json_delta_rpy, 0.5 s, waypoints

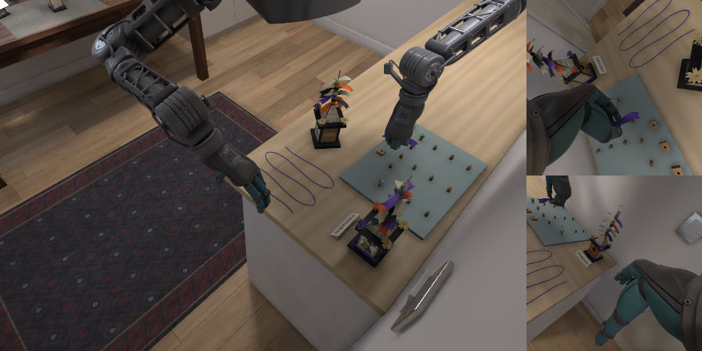R 412 -385 1016, 1 0 -100, 78 63 0, 96, tips 15 -12 123, 21 106 124, 4 106 125, -13 107 122. L 391 100 956, -10 52 -85, -45 74 50, 8, tips 15 -35 124, 24 -58 125, 7 -58 125, -10 -41 62. Base. Camera 815 -533 1612, -55 28 -79, 43 90 1

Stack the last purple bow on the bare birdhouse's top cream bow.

{"right": {"position": {"x": 0.0, "y": -0.3, "z": 0.1}, "thumb": {"thumb_x": 0.0, "thumb_y": 0.1, "thumb_z": 0.0}, "ring": {"ring_x": 0.0, "ring_y": -0.1, "ring_z": 0.0}}, "left": {"position": {"x": -57.5, "y": -50.0, "z": 60.0}, "rotation": {"roll": -2.8, "pitch": 10.3, "yaw": -41.9}, "grip": 0.00, "thumb": {"thumb_x": -0.2, "thumb_y": -3.9, "thumb_z": -1.0}, "index": {"index_x": -0.4, "index_y": 1.6, "index_z": -0.6}, "middle": {"middle_x": -0.1, "middle_y": 2.0, "middle_z": -0.8}, "ring": {"ring_x": 0.0, "ring_y": 0.0, "ring_z": 0.3}}, "base": {"forward": 0.2, "left": -0.5, "turn_left": 0.0}}
